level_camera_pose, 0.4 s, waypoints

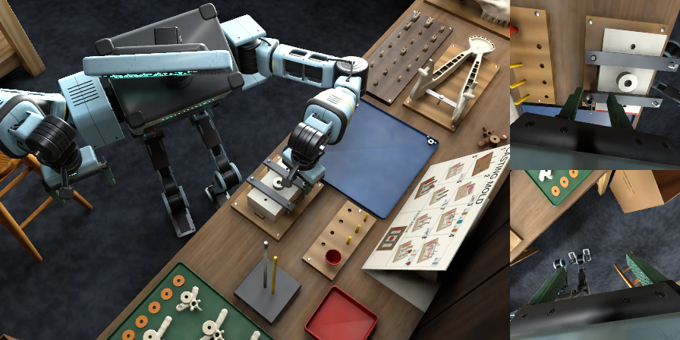R -411 922 510, 0 100 0, -89 0 -45, 110. L 112 1086 614, 0 100 0, -68 0 73, 46. Base. Camera 1201, -1 85 52, 100 1 0
R397731377500600500411500455110 L528771404500600500432500573046 B500500500

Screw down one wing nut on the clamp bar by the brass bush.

L524771414
